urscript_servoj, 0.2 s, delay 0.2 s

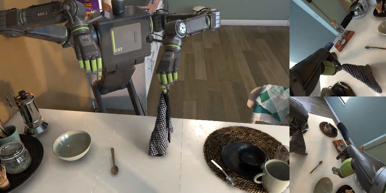R joints -32 121 61 113 95 -76 51, 449 -262 405, 1 -1 -100, 100 0 1, 17, tips 15 24 124, 15 70 125, 6 43 74, -10 40 66, -21 39 59. L joints 103 23 -88 92 -101 57 -160, 544 -35 321, 21 0 -98, -60 79 -13, 0, tips 15 -42 125, 16 -55 127, 6 -45 63, -10 -43 56, -22 -41 51. Torso joints 384. Camera 1182 -425 814, -74 35 -58, 45 89 -4
servoj([-0.5633, 2.1068, 1.0709, 1.9808, 1.6502, -1.3259, 0.8858]) # right
rq_move(209) # right
set_thumb([0.015, 0.024, 0.124]) # right
set_index([0.015, 0.070, 0.125]) # right
set_middle([0.006, 0.043, 0.074]) # right
set_ring([-0.010, 0.040, 0.066]) # right
set_little([-0.021, 0.039, 0.059]) # right
servoj([1.8020, 0.4015, -1.5301, 1.6052, -1.7625, 0.9973, -2.7905]) # left
rq_move(255) # left
set_thumb([0.015, -0.042, 0.125]) # left
set_index([0.016, -0.055, 0.127]) # left
set_middle([0.006, -0.045, 0.063]) # left
set_ring([-0.010, -0.043, 0.056]) # left
set_little([-0.022, -0.041, 0.051]) # left
set_torso([0.384])

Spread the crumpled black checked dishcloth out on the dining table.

rq_move(208) # right
set_middle([0.006, 0.044, 0.075]) # right
set_little([-0.022, 0.039, 0.060]) # right
servoj([1.7212, 0.4303, -1.5835, 1.8080, -1.8784, 0.9694, -2.6289]) # left
set_thumb([0.020, -0.081, 0.103]) # left
set_index([0.025, -0.014, 0.102]) # left
set_middle([0.006, -0.045, 0.062]) # left
set_little([-0.021, -0.041, 0.051]) # left
